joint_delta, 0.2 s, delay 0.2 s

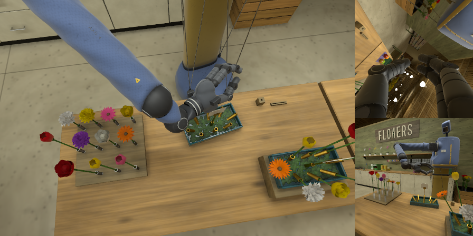R joints 85 67 -114 102 -23 71 5, 589 -261 1148, -37 92 -12, -56 -12 82, 17, tips 0 -20 176, 15 19 178, -15 19 178. Torso joints 888. Base. Camera 869 -557 1711, -33 11 -94, 33 95 -1

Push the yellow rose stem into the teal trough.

R343524611498641523625501t500501500i500500500m500500500 B500500500
